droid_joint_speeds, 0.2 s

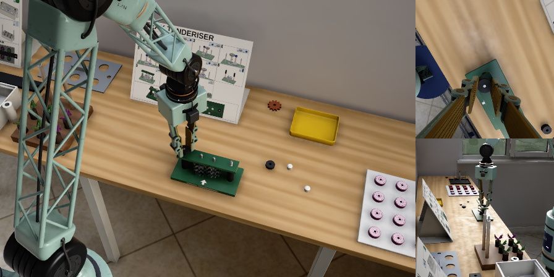R joints 18 19 131 0 30 108, 530 -159 123, 0 0 -100, 81 -58 0, 29. Torso joints 19. Base. Camera -312 -502 1265, 61 19 -77, 31 -95 1

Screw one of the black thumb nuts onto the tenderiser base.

[-0.01, -0.02, 0.03, -0.02, -0.05, 1.58, 0.90, 0.000, 0.000, 0.000, 0.00]
